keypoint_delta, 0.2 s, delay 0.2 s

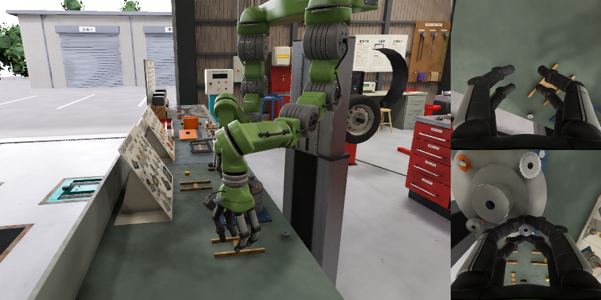R 1 397 1043, 0 100 0, -97 0 -24, 0, tips 19 -7 147, 18 5 147, -18 6 146, -18 -5 147. L 20 419 662, 0 100 1, -65 0 76, 37, tips 19 27 146, 18 -26 147, -18 -26 147, -18 27 146. Base. Camera 519, 0 28 96, 100 1 0

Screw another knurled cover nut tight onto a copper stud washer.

R500489501496500517504499482t500495500i500506500m500505500r500494500 L500500500497499504503499497t500500500i500499500m500500500r500500500 B500500500
